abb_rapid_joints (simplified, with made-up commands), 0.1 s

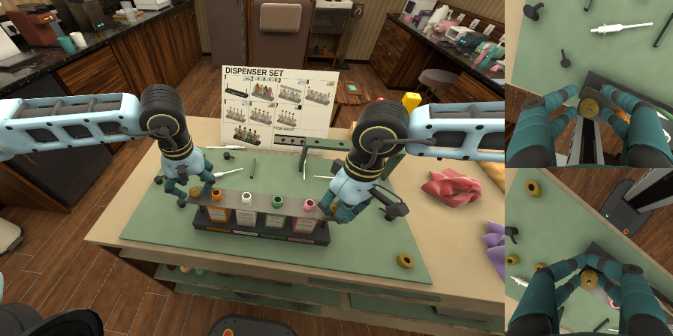R joints 129 43 -125 122 -66 75 119, 373 -159 151, -7 -6 -100, -60 80 0, 0, tips 19 -8 127, 19 4 125, -19 18 131, -19 -18 131. L joints 110 58 -104 125 -85 86 -1, 401 194 154, 8 3 -100, 39 -92 0, 32, tips 19 25 131, 19 -23 130, -19 -26 131, -19 25 131. Torso joints 697. Base. Camera 131 10 546, 66 9 -74, 13 -99 0
T_ROB_R: MoveAbsJ [129.3,42.6,-124.9,122.2,-66.1,75.5,119.4], v10, fine, tool0;
T_ROB_R: g_MoveTo 0.0;
T_ROB_R: Set_thumb [18.6,-7.5,126.8];
T_ROB_R: Set_index [18.6,3.7,125.3];
T_ROB_R: Set_middle [-18.6,18.3,131.0];
T_ROB_R: Set_ring [-18.6,-17.9,130.6];
T_ROB_L: MoveAbsJ [110.4,57.7,-104.3,125.4,-84.5,86.2,-1.1], v10, fine, tool0;
T_ROB_L: g_MoveTo 32.4;
T_ROB_L: Set_thumb [18.5,25.2,130.5];
T_ROB_L: Set_index [18.6,-23.3,130.4];
T_ROB_L: Set_middle [-18.6,-25.6,130.8];
T_ROB_L: Set_ring [-18.6,25.4,131.0];
Set_torso [697.5];
Set_base [0.0,0.0,0.0];

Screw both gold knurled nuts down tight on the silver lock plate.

T_ROB_R: MoveAbsJ [129.3,42.5,-124.9,122.2,-66.0,75.5,119.2], v10, fine, tool0;
T_ROB_R: Set_thumb [18.6,-1.0,123.3];
T_ROB_R: Set_index [18.6,-5.8,120.4];
T_ROB_R: Set_middle [-18.6,-8.4,118.3];
T_ROB_R: Set_ring [-18.6,7.4,119.0];
T_ROB_L: MoveAbsJ [112.2,57.2,-106.3,125.1,-83.2,87.9,30.2], v80, fine, tool0;
T_ROB_L: g_MoveTo 38.8;
T_ROB_L: Set_thumb [18.5,27.1,130.4];
T_ROB_L: Set_index [18.6,-27.6,130.7];
T_ROB_L: Set_middle [-18.6,-27.6,130.9];
T_ROB_L: Set_ring [-18.6,29.2,130.9];
Set_base [0.1,0.0,0.0];
